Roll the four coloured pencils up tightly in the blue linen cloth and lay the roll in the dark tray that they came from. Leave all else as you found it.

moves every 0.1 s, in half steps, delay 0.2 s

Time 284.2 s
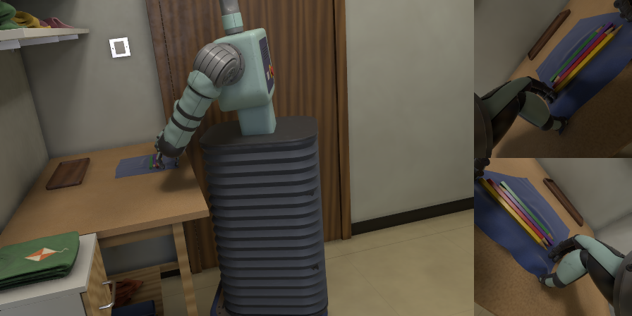C518 R408629690497600500402497480034t511516604i517562605m504562605e491567735 L418629640498600499598503520037t512486604i518437605m504436605e438589571

Rt503523494i500486496m500492498 Lt501489498i499505499m500502499
Rt501498500i500503500m500500501 Lt502477494i499512497m500506498
R500498498i500508502 Lt503469490i499517495m500509497
Rt499487503 Lt503479493i500513497m500508498
Rt499492502m499504501 Lt499516505i501490503m500496502
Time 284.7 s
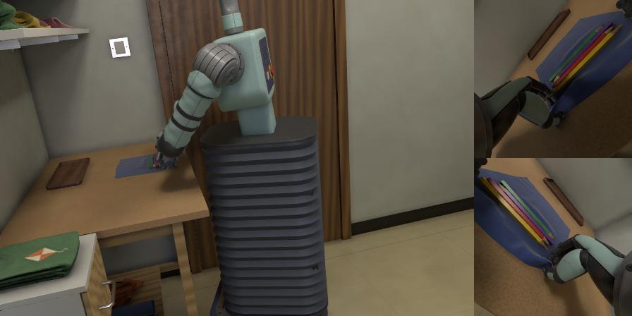C518 R407630690497600500402497480020t513525603i518557604m504558605e491567735 L418630640498600499598503520006t514465600i517450602m504443603e438589571

Rt499496501i500499500m499500500 Li501488504m500496503
Rt500501501m500498500 Lt498519506
Rt500506499i500496499m500496499 Li500497501
Rt501509498i500494499m500496499 L502500498t500506501
Rt501510498i500494499m500496499 Lt500503501i500502500m500502500
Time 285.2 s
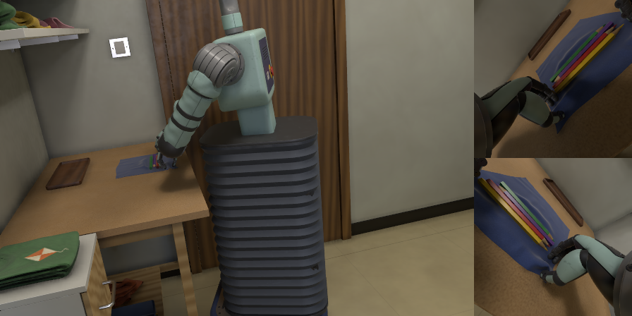C518 R407629690497600500402497480023t513523604i518558605m503558605e491567735 L418630640497600499598503520022t513476604i518441605m504442605e438589571

Rt501513496i500492498m500495498 Lt500502501i500503500
Rt501509497m500496499
Rt501510496i500493498m500495499 Lt500501500
Rt500506498 Lt501495499i500503499m500502499
Rt500502500i500498500 Lt501489497i499507498m500504499
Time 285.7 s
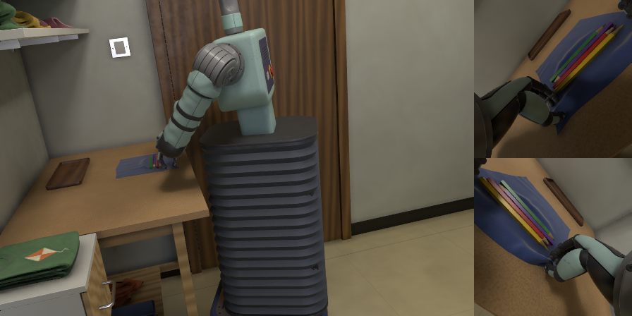C518 R407630690497600500402497480000t514537600i518549603m503551603e491567735 L418629640497600499598503520020t512476604i518444605m504444605e438589571

Rt500499501i500499500m500499500 Lt502482494i499511496m500506498
Rt500502500i500497500m500498500 Lt503477491i499514495m500508497
Rt500501500i500498500 Lt502482491i500512495m500507497
Rt500503499i500497499 Lt502485493i500512496m500505499
Rt501509497i499493498m500496499 Lt502484492i500513495m500504499
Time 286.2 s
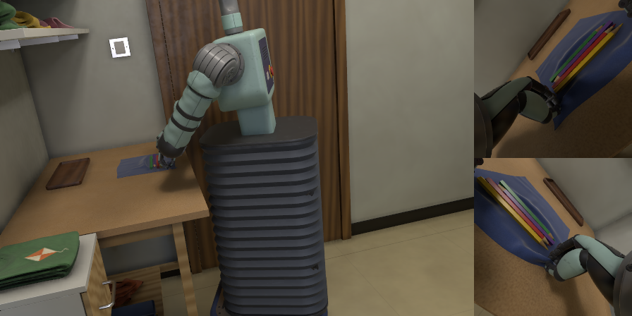C518 R407630690497600500402497480000t514536601i518548604m503549604e491567735 L418630640497600499598503520000t514462600i517452603m504452602e438589571

Lt502488494i499513495
Lt502490496i499511496m500504499
Rt500507498i500494498 Lt501495498i498508497m500502500
Rt500504499i500496499m501498500 Lt501498500i499506499m500501501
Rt500501500i500498499m501499500 Lt501501501i499504499m500500501
Rt499499501i500499500 Lt501503502i500502500
Rt499498501 Lt501504502i500501500
Rt499498501i500500501m500500501 Li499500500
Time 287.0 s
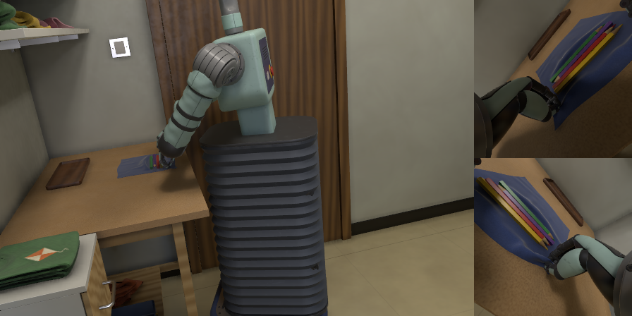C518 R408630690497600500402497480000t514536602i517548604m504548604e491567735 L418630640497600499598503520000t513461601i518454604m503453604e438589571

Rt499498501 Lt500503501i500499500m500499500
Rt499497501 Lt500503501m500499501
Lt500503501i500498501
Lt500503501m500499501
hold
Lt500503501
Ri500501500 L502494498
L502490498
L500486498t500503501i500498500m500498500
